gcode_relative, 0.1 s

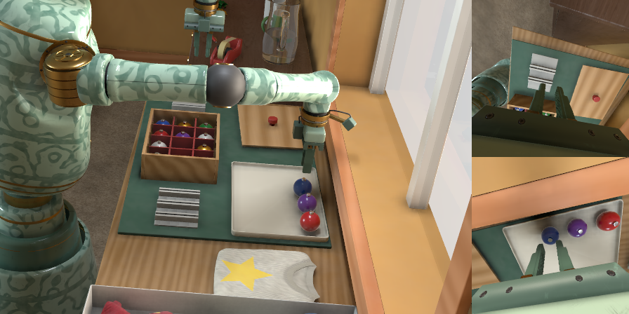R 654 -255 864, 0 0 -100, -29 -96 0, 23. L 510 239 958, 0 0 -100, 96 -28 0, 20. Base. Camera -31 -1631 1768, 29 81 -51, 95 -29 9

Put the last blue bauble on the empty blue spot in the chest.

T1 G91 G1 X0.2 Y0.0 Z-7.5
